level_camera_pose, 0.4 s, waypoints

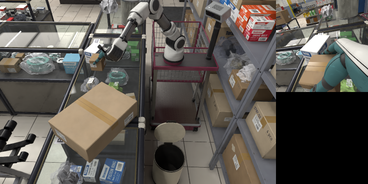R -266 748 1106, -72 68 14, 19 0 98, 88, tips 14 -4 124, 22 102 125, 3 96 126, -13 97 122. Camera 1822, 0 69 73, 100 0 0
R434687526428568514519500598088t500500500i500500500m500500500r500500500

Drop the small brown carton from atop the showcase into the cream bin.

R443678524427568511515500599073t500522502i499488502m501489500r501494501
